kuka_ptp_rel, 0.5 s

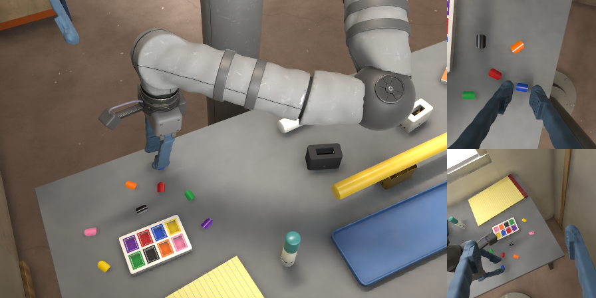R joints 52 44 -32 136 97 -107 -107, 498 -116 326, 57 47 -68, 54 -83 -13, 124. L joints 60 28 -79 113 -154 108 5, 437 33 51, 9 -12 -99, -65 -75 4, 25. Camera 850 371 802, -52 -24 -82, -41 91 -1

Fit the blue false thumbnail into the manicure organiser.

L: PTP_REL {A1 3.33, A2 -0.67, A3 -7.27, A4 -2.46, A5 4.53, A6 -7.77, A7 5.48}
